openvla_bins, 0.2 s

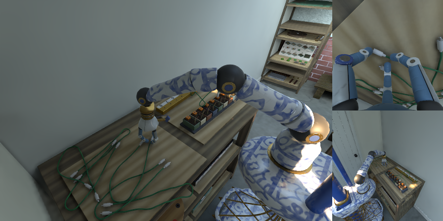R -78 143 878, 2 80 60, -30 58 -76, 35, tips 0 -47 147, 13 7 147, -14 8 147. Base. Camera 1537, -3 -78 -63

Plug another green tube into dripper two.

128 129 130 128 128 128 64 128 128 128 128 128 128 128 128 128 128 128 128
